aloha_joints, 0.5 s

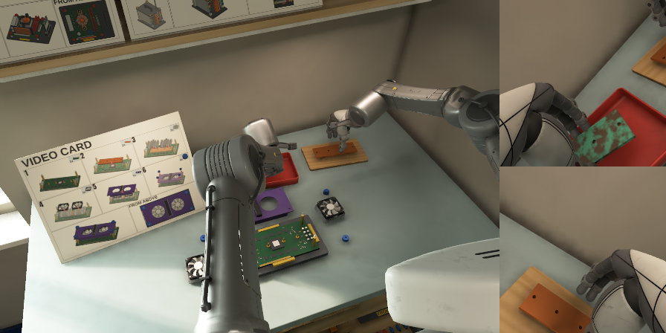R joints 85 45 -113 47 -77 30 -149, 841 -306 885, -1 1 -100, 99 -11 -1, 55, tips 13 15 134, 25 87 135, 7 86 135, -11 43 72. L joints 102 7 -139 58 95 -18 70, 829 -49 885, 0 3 -100, -96 28 0, 38, tips 14 -23 134, 26 -77 136, 7 -78 135, -11 -47 60. Torso joints 730. Base. Camera 33 223 1734, 67 -19 -72, -31 -95 -3
[1.777, 0.131, -2.427, 1.009, 1.654, -0.320, 1.228, 0.37, 0.014, -0.023, 0.134, 0.026, -0.077, 0.136, 0.007, -0.078, 0.135, -0.011, -0.047, 0.060, 1.482, 0.791, -1.971, 0.824, -1.343, 0.523, -2.607, 0.53, 0.013, 0.015, 0.134, 0.025, 0.087, 0.135, 0.007, 0.086, 0.135, -0.011, 0.043, 0.072, 0.730, 0.000, 0.000, 0.000]

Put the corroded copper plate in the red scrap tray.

[1.773, 0.120, -2.430, 0.991, 1.643, -0.343, 1.257, 0.22, 0.014, -0.051, 0.126, 0.024, -0.063, 0.132, 0.007, -0.063, 0.130, -0.012, -0.046, 0.060, 1.468, 0.786, -1.942, 0.806, -1.364, 0.534, -2.615, 0.54, 0.013, 0.014, 0.134, 0.025, 0.087, 0.135, 0.007, 0.086, 0.135, -0.011, 0.043, 0.072, 0.730, 0.000, 0.000, 0.000]
